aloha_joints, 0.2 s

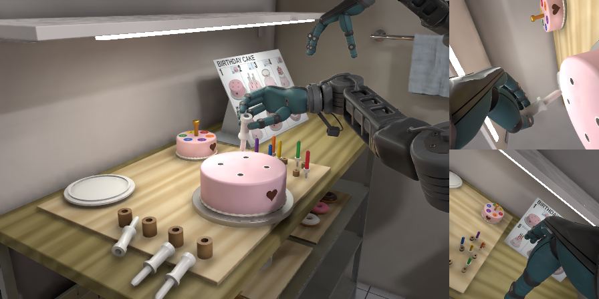R joints 86 25 -64 88 -126 94 -127, 632 -77 1172, 0 0 -100, 100 0 0, 96, tips 15 -12 123, 21 106 124, 4 106 125, -13 107 122. L joints 58 30 -66 91 -19 -85 12, 695 252 1050, 37 88 -31, -93 33 -17, 15, tips 15 -30 124, 21 -59 125, 5 -60 125, -12 -56 122. Torso joints 356. Base. Camera 293 976 1288, 51 -79 -34, -84 -54 0
[1.009, 0.529, -1.155, 1.594, -0.324, -1.483, 0.214, 0.15, 0.015, -0.030, 0.124, 0.021, -0.059, 0.125, 0.005, -0.060, 0.125, -0.012, -0.056, 0.122, 1.508, 0.433, -1.115, 1.534, -2.208, 1.639, -2.213, 1.00, 0.015, -0.012, 0.123, 0.021, 0.106, 0.124, 0.004, 0.106, 0.125, -0.013, 0.107, 0.122, 0.356, 0.000, 0.000, 0.000]

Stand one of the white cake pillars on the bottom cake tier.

[1.037, 0.520, -1.229, 1.579, -0.331, -1.404, 0.080, 0.00, 0.016, -0.046, 0.119, 0.021, -0.052, 0.123, 0.005, -0.054, 0.122, -0.012, -0.055, 0.122, 1.508, 0.433, -1.115, 1.535, -2.207, 1.638, -2.213, 1.00, 0.015, -0.012, 0.123, 0.021, 0.106, 0.124, 0.004, 0.106, 0.125, -0.013, 0.107, 0.122, 0.356, 0.000, 0.000, 0.000]
